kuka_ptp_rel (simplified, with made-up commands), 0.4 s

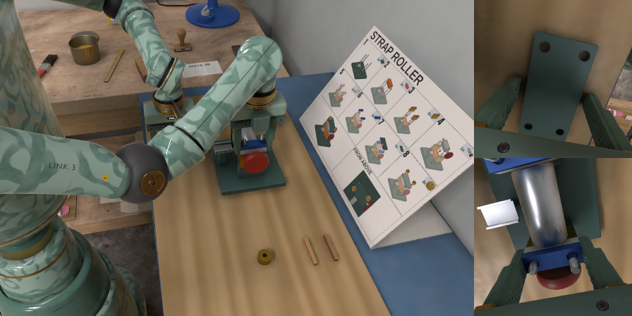R joints 53 -9 -33 66 142 146 68, 523 -21 115, 0 0 -100, 100 -1 0, 57. L joints 62 33 -89 110 91 -100 19, 362 113 22, 0 -1 -100, -100 1 0, 72. Torso joints 420. Base. Camera 330 -609 686, 19 69 -70, 97 -23 3

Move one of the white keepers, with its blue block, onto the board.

R: PTP_REL {A1 5.20, A2 2.85, A3 -4.86, A4 2.23, A5 2.90, A6 7.50, A7 -1.04}
R: GRIP(46.1)
L: PTP_REL {A1 7.71, A2 1.37, A3 0.68, A4 5.90, A5 10.07, A6 -5.34, A7 5.69}
